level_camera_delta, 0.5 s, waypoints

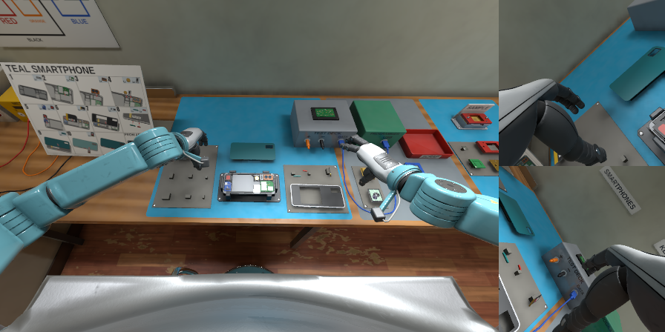R 295 460 296, 6 90 44, -36 -39 85, 96, tips 15 -12 123, 21 106 124, 4 106 125. L -151 497 353, 6 100 7, -6 8 -100, 72, tips 15 -3 124, 21 -90 125, 4 -90 125. Base. Head 0 58. Camera 587, 0 85 53, 100 0 0

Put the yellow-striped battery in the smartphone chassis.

R500500500500500500500 L409526555493495506494t500498500i500501500m500502500 B500500500 E500499
